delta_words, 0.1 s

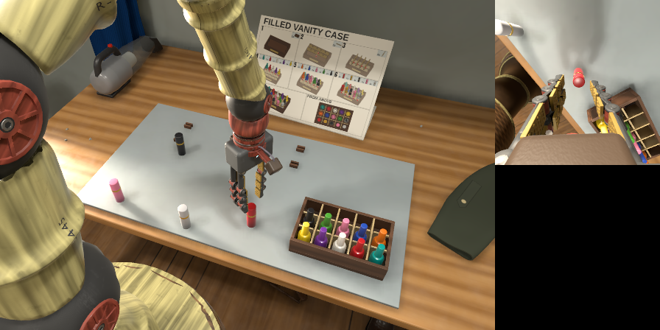R -3 697 572, 0 100 0, 78 0 63, 43. Base. Camera 820, -1 72 69, 100 1 0

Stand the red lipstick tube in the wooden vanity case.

R right 1 down 19 away 1 tipaway 0 B500500500
